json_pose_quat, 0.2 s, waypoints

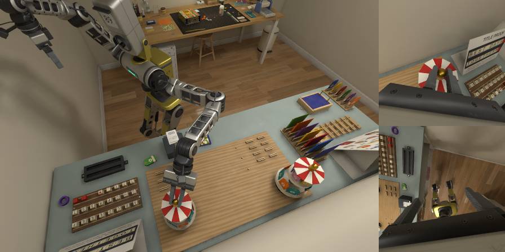R 398 -67 503, 0 0 -100, 0 -100 0, 110. L 392 675 262, 62 34 -71, 48 -88 0, 21. Base. Camera 437 811 921, -39 -42 -82, -71 70 -2
{"right": {"position": [0.398, -0.067, 0.503], "rotation": [0.001, -1.000, 0.001, -0.001], "gripper": 0.110}, "left": {"position": [0.392, 0.675, 0.262], "rotation": [0.093, -0.894, -0.231, -0.372], "gripper": 0.021}, "base": [0.000, 0.000, 0.000]}

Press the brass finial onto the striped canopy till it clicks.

{"left": {"position": [0.392, 0.675, 0.257], "gripper": 0.000}}
